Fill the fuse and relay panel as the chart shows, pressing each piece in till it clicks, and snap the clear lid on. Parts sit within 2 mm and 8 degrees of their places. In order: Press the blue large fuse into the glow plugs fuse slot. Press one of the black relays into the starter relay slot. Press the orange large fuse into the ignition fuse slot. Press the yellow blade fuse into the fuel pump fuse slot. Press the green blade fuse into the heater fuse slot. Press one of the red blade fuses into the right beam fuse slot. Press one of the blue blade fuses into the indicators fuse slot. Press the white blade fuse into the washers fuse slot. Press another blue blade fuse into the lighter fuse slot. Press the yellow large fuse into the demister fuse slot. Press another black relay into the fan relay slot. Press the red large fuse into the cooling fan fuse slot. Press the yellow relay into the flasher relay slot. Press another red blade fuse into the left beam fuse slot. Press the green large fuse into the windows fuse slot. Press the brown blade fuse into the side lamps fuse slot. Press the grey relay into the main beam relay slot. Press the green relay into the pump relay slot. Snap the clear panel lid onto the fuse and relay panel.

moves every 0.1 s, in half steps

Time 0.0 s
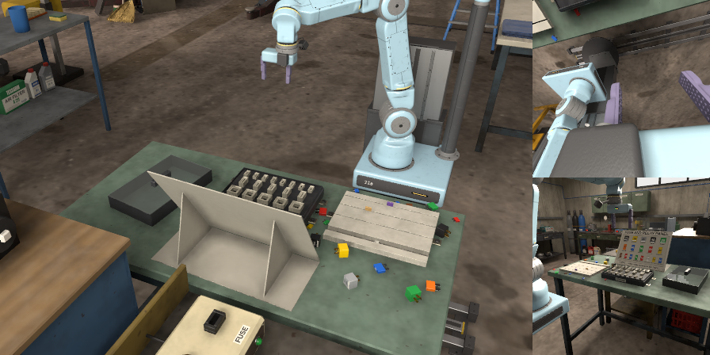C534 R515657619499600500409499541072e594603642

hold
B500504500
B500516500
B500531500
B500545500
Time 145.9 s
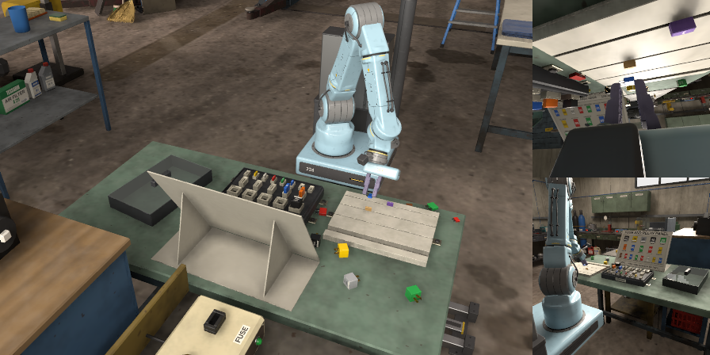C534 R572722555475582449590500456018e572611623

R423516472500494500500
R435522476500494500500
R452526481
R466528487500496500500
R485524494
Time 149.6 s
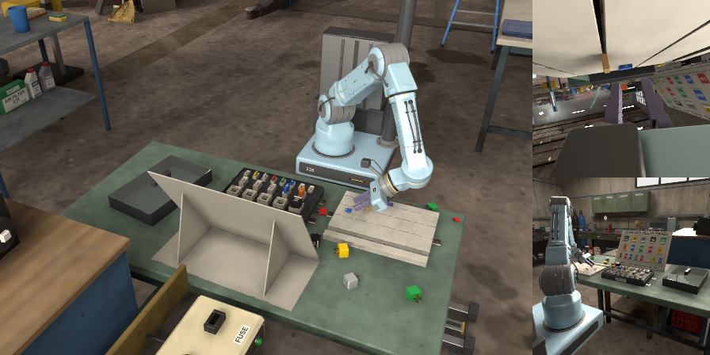C534 R565725551422561514483501402026e588633597

R506500501503538509500
R504500501501536508500
R502502500501526506500
R500502500501514504500
R500500500502508502500
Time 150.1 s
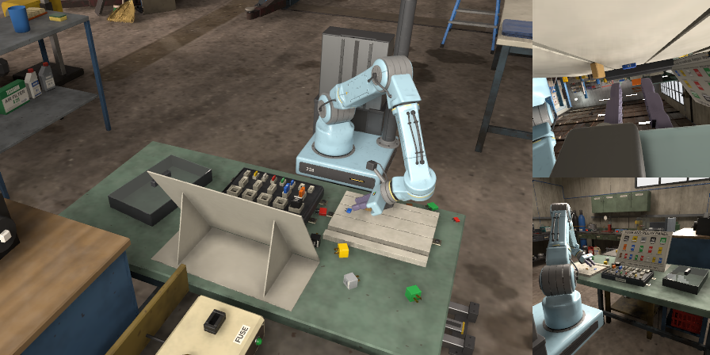C534 R566726551425557533460500409026e590640591

hold
R500500500500500500500
hold
R498502500
R488512502
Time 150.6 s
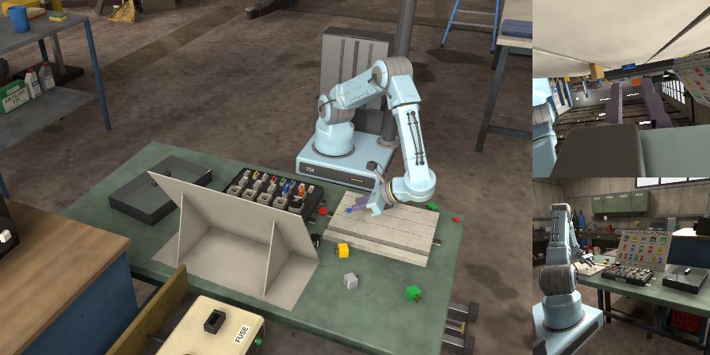C534 R566726551425557534459500409026e590641591

R479522505
R481524505
R491518503
R496510501
hold
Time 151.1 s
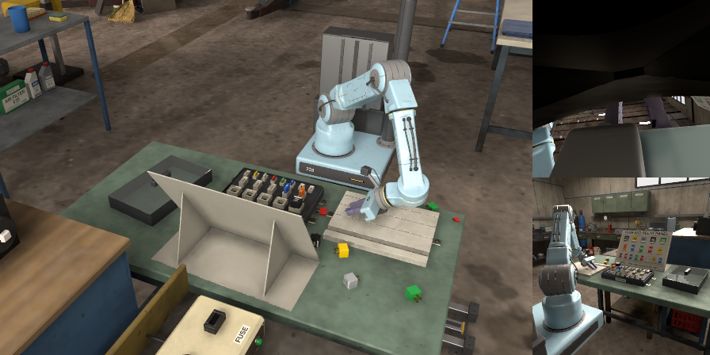C534 R562731552425557534459500409026e589642589

hold
R500500500500500500474
hold
hold
hold
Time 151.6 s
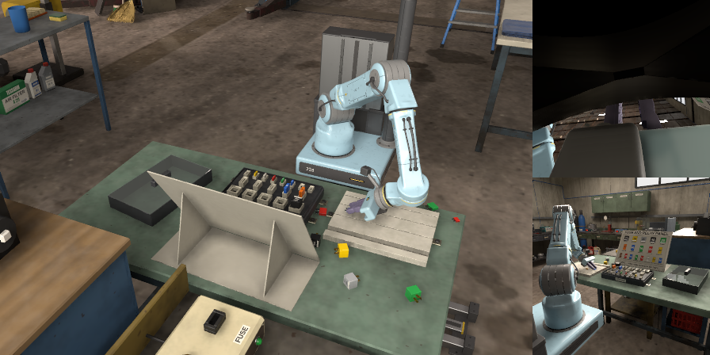C534 R562731552425557534459500409018e588642589

hold
hold
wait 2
R500490500
R498478500498500498500
R488468500494500487500
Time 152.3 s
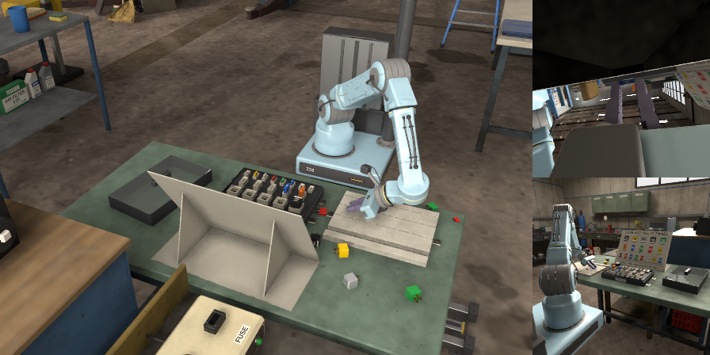C534 R562728552425557533459500409018e588641590

R476464498491500476500
R462458498486500470500
R454456499485502467500
R443456500485502465500
R432456498485500465500
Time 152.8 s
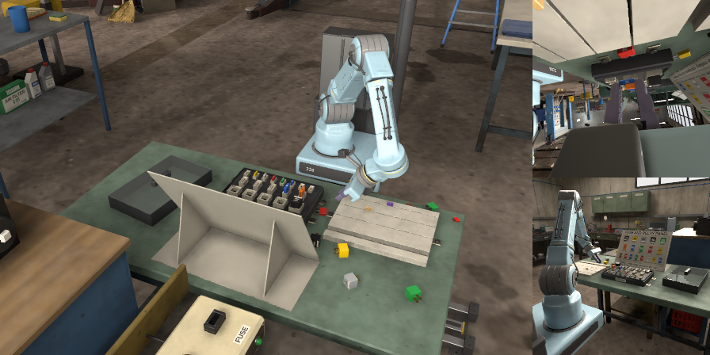C534 R552717552444579526459500409018e572626601

R421460500485500465500
R414466505487500468500
R410472509486502470500
R411478515486502470500
R409486525486500472500
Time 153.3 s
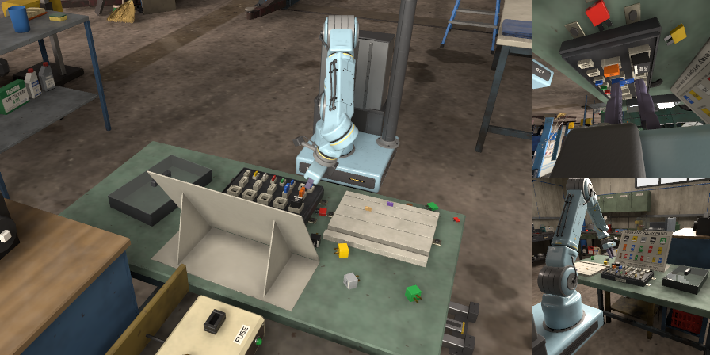C534 R529709554470594514459501409018e552616614

R412494533488500472500
R417500540488500472500
R420506549488500474500
R425510558488502474500
R430512562488502472500
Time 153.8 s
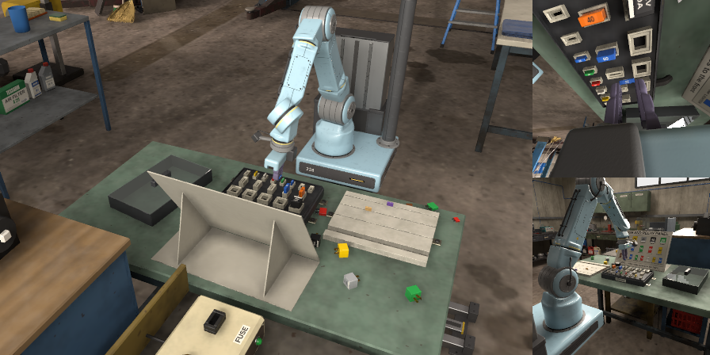C534 R506709566494600503459500409018e537613626

R435514567488500472500
R439516572488500472500
R447518573486500470500
R449522573485500465500
R456524566485500465500
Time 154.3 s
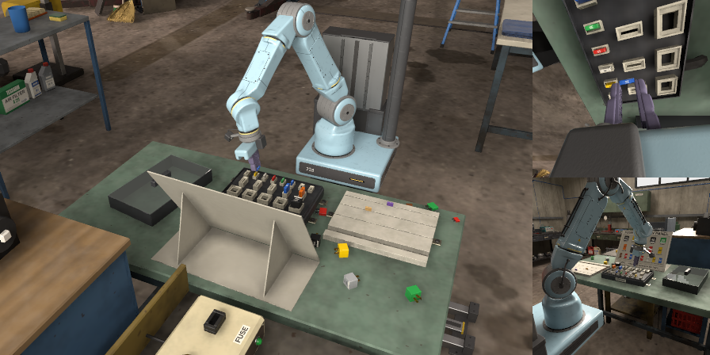C534 R490714585522597491459500409018e520615639

R463526557485500465500
R471528546485500465500
R476528539485500465500
R484522526490500474500
R492512515494500485500
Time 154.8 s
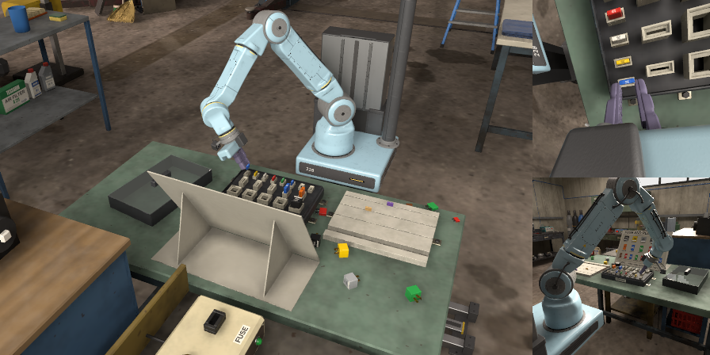C534 R483720597549584479459501409018e503623648

hold
hold
hold
R500510500500502502500
R500518502499504504500
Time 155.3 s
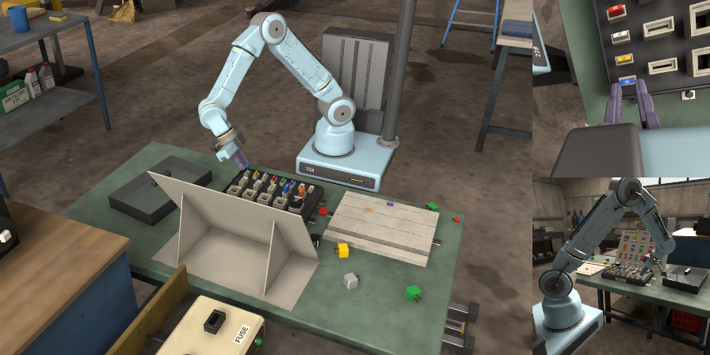C534 R482722597551583477459500409018e501624649

R500516502
R500512500
R500510500
R500512500
R500514500
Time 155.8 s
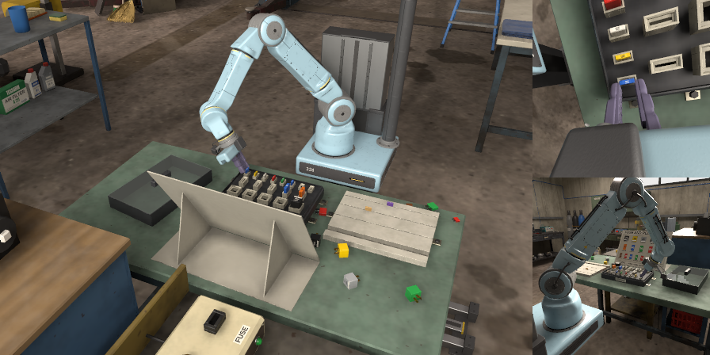C534 R482725598550583476458499409018e500625649

R500520500
R502520500
R502516500
R502512500
R500508500
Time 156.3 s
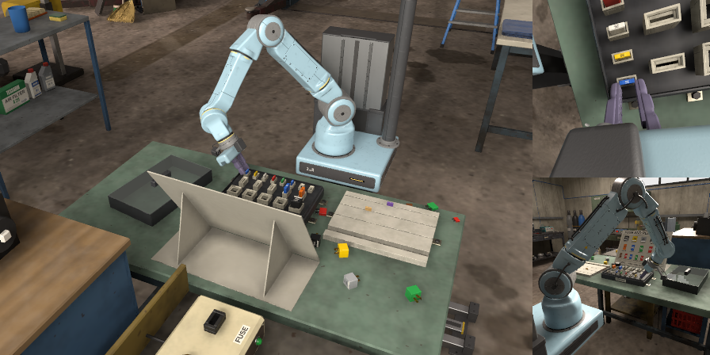C534 R482726598550583476458499409018e499626649

R500506500
hold
hold
R502506500500500500510
R502506500500500500508
hold
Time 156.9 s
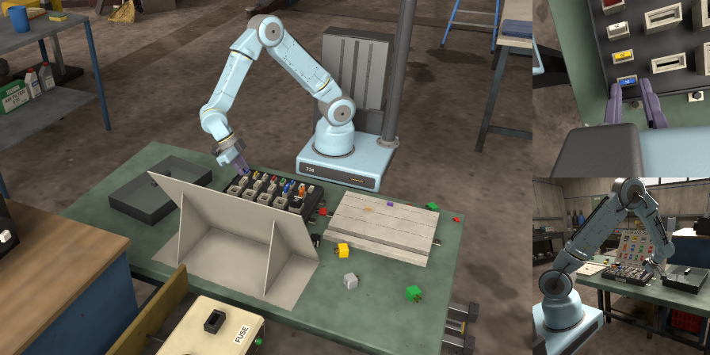C534 R482726598550583476458499409026e499626649

hold
R500502500
R502498502
R502488502
R502474500
R503466494503504507510
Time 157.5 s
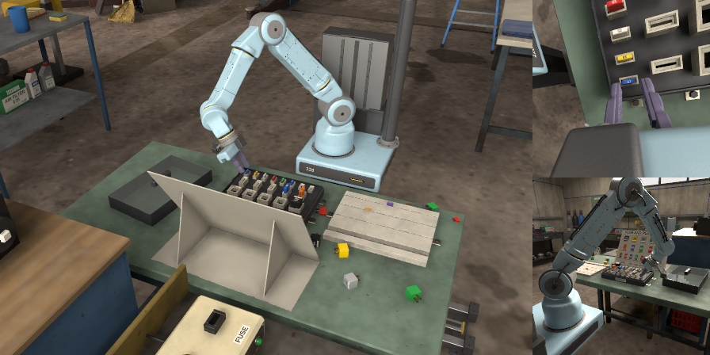C534 R483722598549584476457499410026e501625650

R506470485506514513500
R512476475510522518500
R517478466513524520500
R523480457515526520500
R528486446515528520500
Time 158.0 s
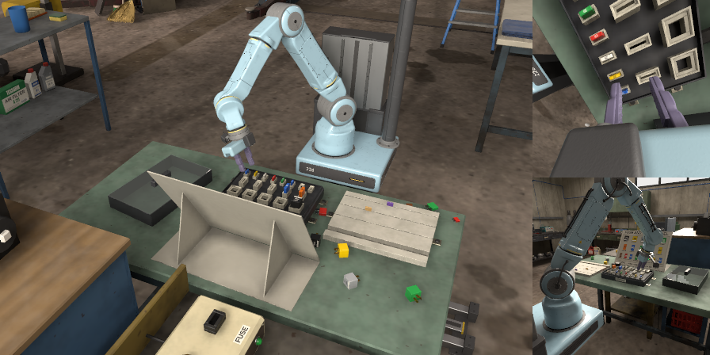C534 R487716589529593478439500421036e514616645

R534490434517528521500
R539492425517526521500
R543496417517526519500
R543498415518524517500
R543502413518524515500
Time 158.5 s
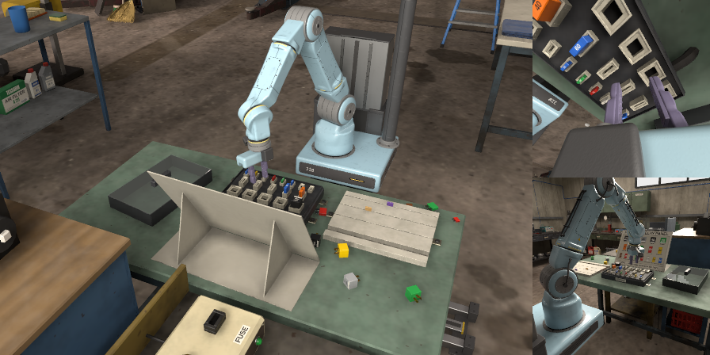C534 R498715568509599489422500437036e528615630

R545504414518524515500
R545508416518524513500
R545510416518524513500
R542514419521524511500e545544414
R540522421523526511500
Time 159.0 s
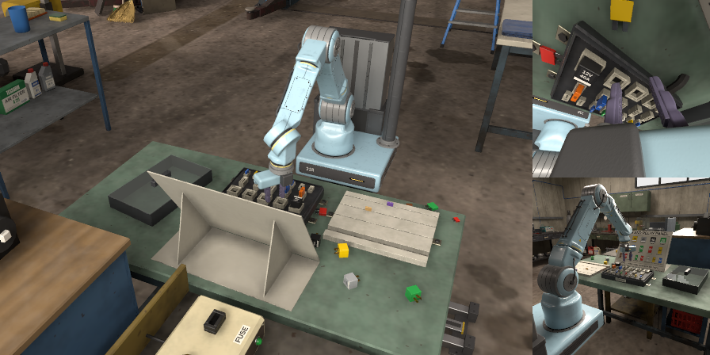C534 R510717545497600506410500457036e539624608

R537530431523526511500
R531536442525528510500
R523540453525528508500
R518544462525528508500
R514536474519522505500
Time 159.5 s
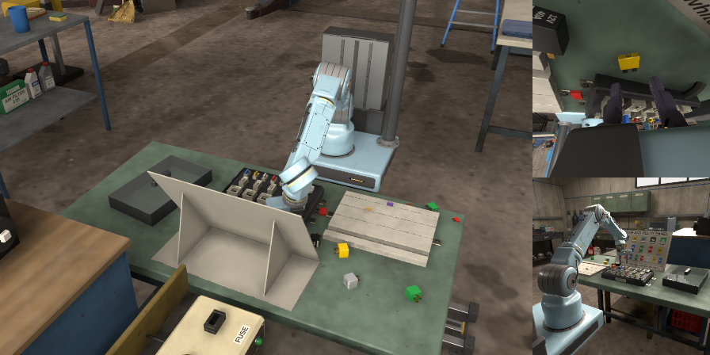C534 R517728531494595530402500482036e546643586

R508522485512514502500
R503510492506508501500
hold
hold
hold
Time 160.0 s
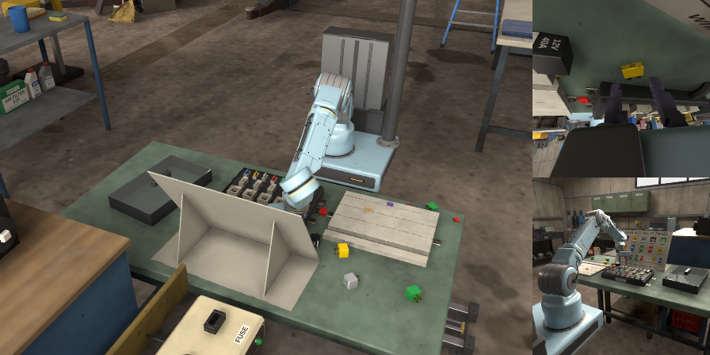C534 R518730530495594534401500487036e547649582

R497514504500498500500
R495526507
R495528505500498500500
R498520502
R502512500
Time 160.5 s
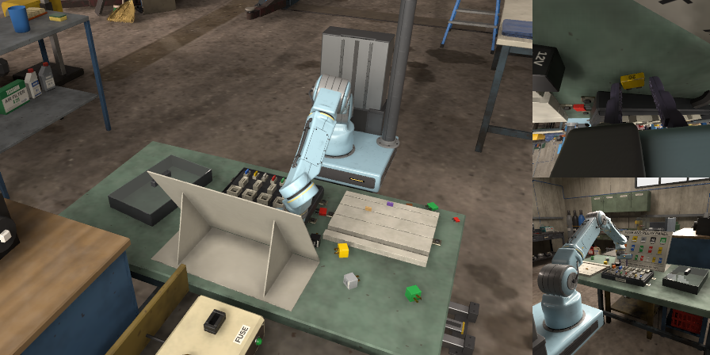C534 R517735531495594534401500486036e546651581

R500508500
hold
hold
R500500500500500500464
hold
hold
